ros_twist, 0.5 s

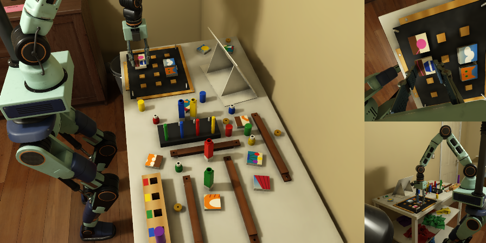R 366 221 852, -1 -1 -100, 100 0 -1, 49. Base. Camera 383 -996 1730, 9 68 -73, 98 -17 -4

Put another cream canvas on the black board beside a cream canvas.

twist: {linear: {x: 0.001, y: 0.000, z: -0.027}, angular: {x: 0.01, y: -0.01, z: 0.00}}
gripper: {position: 0.059}
cmd_vel: {linear: {x: 0.000, y: 0.000}, angular: {z: 0.000}}
